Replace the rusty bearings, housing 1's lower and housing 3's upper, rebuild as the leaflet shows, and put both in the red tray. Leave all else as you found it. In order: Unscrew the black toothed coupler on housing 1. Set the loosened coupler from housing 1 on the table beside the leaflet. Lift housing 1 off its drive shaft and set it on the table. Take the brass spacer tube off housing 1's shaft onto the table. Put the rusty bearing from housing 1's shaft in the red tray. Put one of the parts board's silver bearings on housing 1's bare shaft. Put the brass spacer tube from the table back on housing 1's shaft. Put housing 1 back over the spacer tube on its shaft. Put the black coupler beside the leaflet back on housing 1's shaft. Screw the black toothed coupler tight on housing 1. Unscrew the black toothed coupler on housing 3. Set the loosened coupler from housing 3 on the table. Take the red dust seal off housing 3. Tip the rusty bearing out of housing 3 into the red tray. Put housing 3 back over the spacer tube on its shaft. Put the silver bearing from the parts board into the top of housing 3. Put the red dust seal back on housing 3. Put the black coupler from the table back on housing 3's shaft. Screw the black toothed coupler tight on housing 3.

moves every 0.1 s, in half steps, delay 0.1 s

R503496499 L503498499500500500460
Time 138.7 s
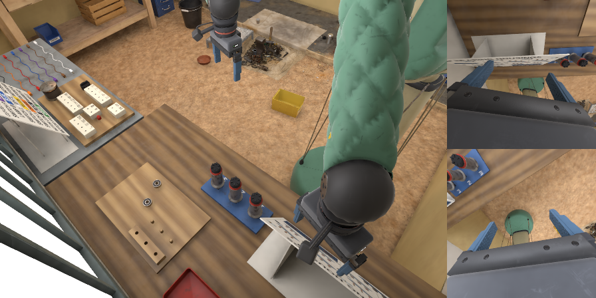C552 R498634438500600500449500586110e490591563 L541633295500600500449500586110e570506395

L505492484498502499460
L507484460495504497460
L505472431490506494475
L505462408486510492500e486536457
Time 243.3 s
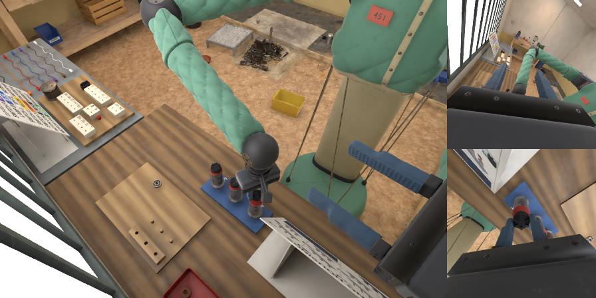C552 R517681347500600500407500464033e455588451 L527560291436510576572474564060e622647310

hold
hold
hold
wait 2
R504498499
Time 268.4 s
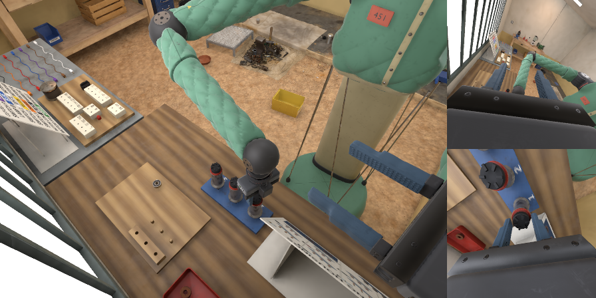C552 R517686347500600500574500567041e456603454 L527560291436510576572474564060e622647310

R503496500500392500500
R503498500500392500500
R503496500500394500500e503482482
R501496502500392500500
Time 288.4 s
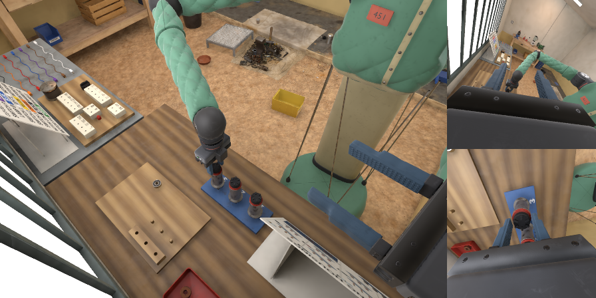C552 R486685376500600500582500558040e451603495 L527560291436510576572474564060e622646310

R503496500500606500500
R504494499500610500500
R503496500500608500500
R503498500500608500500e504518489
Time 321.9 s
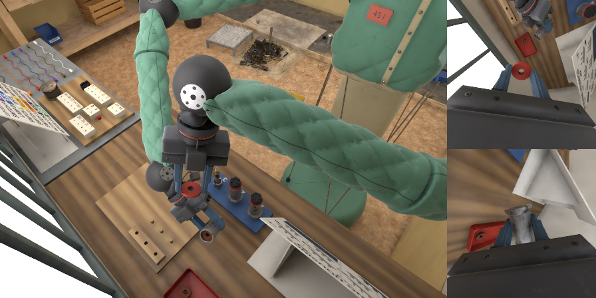C552 R487685320561565455577437512037e454587457 L479613316480595474598521503039e608598300

R500528406541530500500
R501536411535530502500
R502542418531528503500
R501546445521518503500
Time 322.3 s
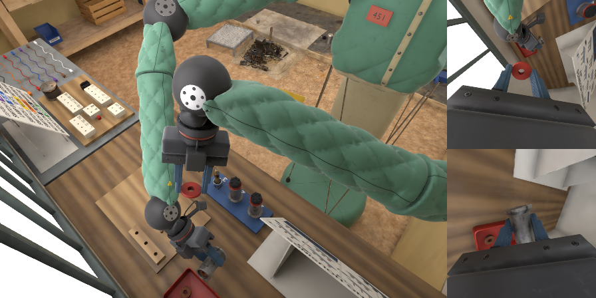C552 R486694298552578465574439472037e468582423 L479614316481595474598521503039e607599300

R504548468513512503500
R502534490e525562464
R503518500e514556483
R501508504500500500500e512546490
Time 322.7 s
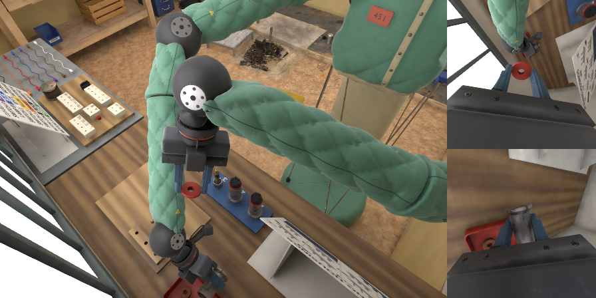C552 R486703291548582469572443461037e472589416 L479614316481595474598521503039e607599301

Re514536483
hold
hold
R507494499505512493500
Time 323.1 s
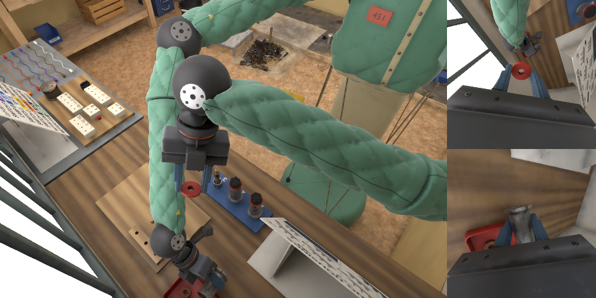C552 R486704291548582469572443461037e472590416 L479614316481595474598521503039e607599300

R513490497511524488500
R515492496513530484500
R515496493513530481500
R512502493515530480500
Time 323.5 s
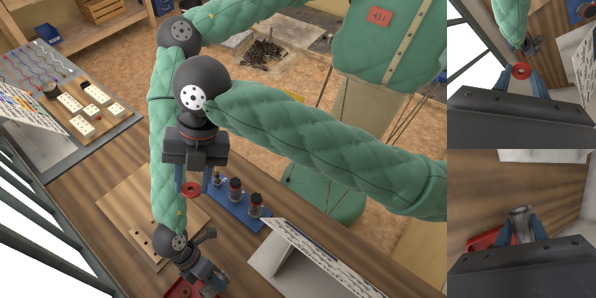C552 R488704290550580467561441448037e472589416 L479614316481595474598521503039e607599301

R512504490516530479500
R512504490516530479500
R511500488515530480500
R508494488515528480500
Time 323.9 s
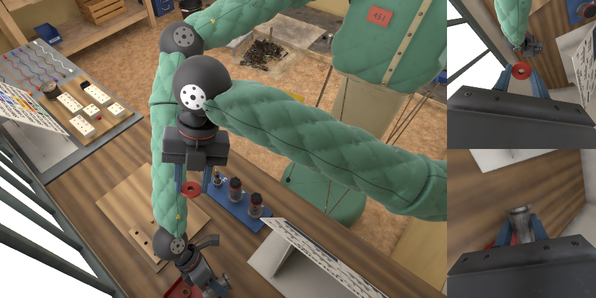C552 R490706288555575464534440427037e473593414 L479614316481595474598521503039e607599301

R508492488516528479500 L504494502
R505492488519528479500
R503492487519528479500
R503492487517526480500
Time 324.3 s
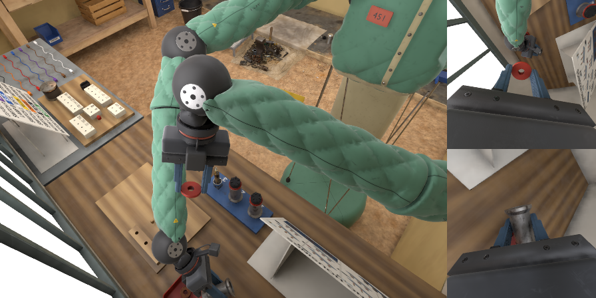C552 R490705285559571462508448415037e475595413 L479614316481595474598521503039e607599301

R503492487519526479500
R501492486519526479500
R501492486517526480500e525544477
R498492488516522484500e523546478
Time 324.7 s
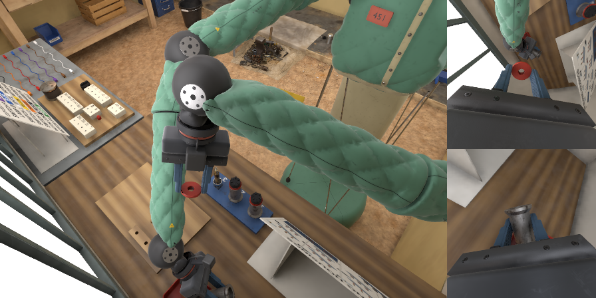C552 R490704282562567460483461409037e477597411 L479614316481595474598521503039e607599301

R498496494513516487500
R502496496508508494500
hold
R503494500500500500500
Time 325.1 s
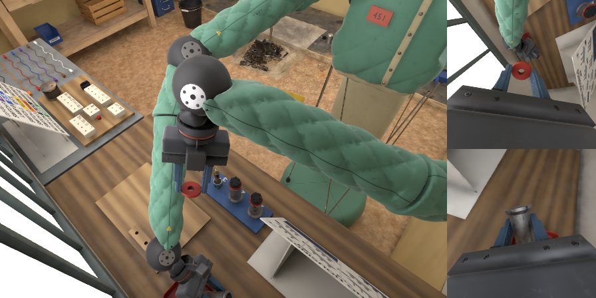C552 R490704280563566459471470409037e477599410 L479614316481595474598521503039e607599301

hold
R503494503
R503482500
R502468506498498501500
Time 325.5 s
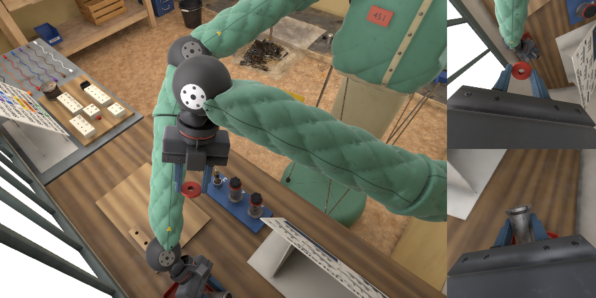C552 R490703280563566459471470409037e477598410 L479614316481595474598521503039e607599301

R503450529487488506500
R504438554471478511500
R500440578459468516500
R500450594450462521500
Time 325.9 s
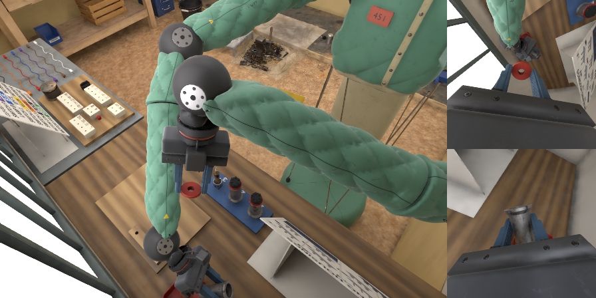C552 R490693288564563456484455412037e467591425 L479614316480595474598521503039e607599301

R500458597442458525500
R501462595439456527500
R503468594436458530500e467546608
R503470591436460530500e475550601
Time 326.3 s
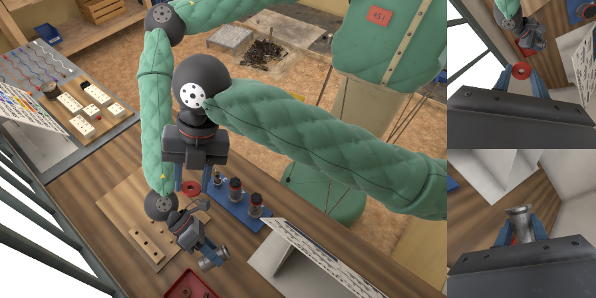C552 R489685308567556451519423439037e456595452 L479614317481595474598521503039e607599300

R502470590433460532500
R503470588434462534500
R502470584434466534500
R501470585433468535500
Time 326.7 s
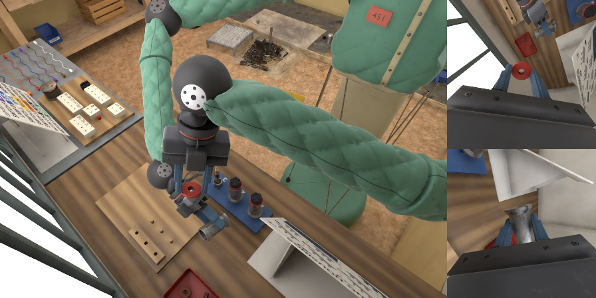C552 R489680325569548445548414484037e452601472 L479614316481595474598521503039e607599300

R502472587434470537500e507550596
R502470590433470538500e511544598
R503470591435474538500e515540597
R502472597435476538500e519536601
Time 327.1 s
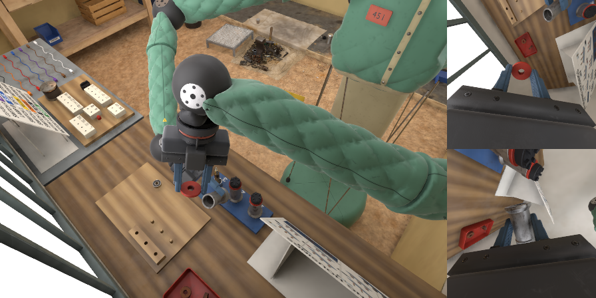C552 R489673347570537439568441543037e454611504 L479614316481595474598521503039e607599300

R501474598438478538500e522530596
R502482600441482536500e524522592
R502500587453486528500
R502516566465490521500
